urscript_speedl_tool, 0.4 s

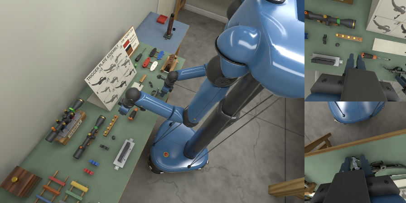R 218 1134 813, -12 99 6, -45 0 -89, 34. L -63 957 534, -24 96 11, 40 0 92, 12. Base. Camera 1150, 10 84 54, 99 -12 0

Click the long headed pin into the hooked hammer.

speedl(in_tool([-0.001, 0.000, 0.002, 0.00, 0.01, 0.01]), a=5) # right
rq_move(182) # right
speedl(in_tool([0.000, 0.000, 0.000, 0.00, 0.00, 0.00]), a=5) # left
rq_move(222) # left
set_base([0.000, 0.000, 0.000])
